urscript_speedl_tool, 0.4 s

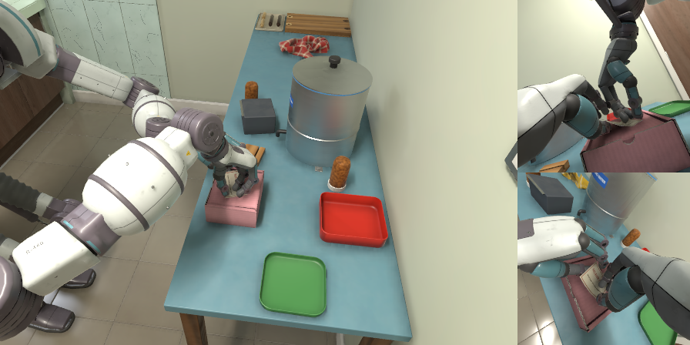R -46 671 657, -12 99 -6, 87 13 48, 13, tips 21 41 153, 30 74 154, 6 75 154. L -39 662 721, 72 59 -37, -62 78 5, 16, tips 21 -40 154, 30 -76 155, 6 -76 155. Base. Camera 759, 2 68 73, 100 -4 0

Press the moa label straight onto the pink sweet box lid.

speedl(in_tool([0.000, 0.000, 0.000, 0.00, 0.00, 0.00]), a=5) # right
rq_move(224) # right
set_thumb([0.000, 0.000, 0.000]) # right
set_index([0.000, 0.000, 0.000]) # right
set_middle([0.000, 0.000, 0.000]) # right
speedl(in_tool([0.018, 0.014, -0.008, -0.09, 0.37, 0.28]), a=5) # left
rq_move(219) # left
set_thumb([0.000, 0.000, 0.000]) # left
set_index([0.000, 0.000, 0.000]) # left
set_middle([0.000, 0.000, 0.000]) # left
set_base([0.000, 0.000, 0.000])
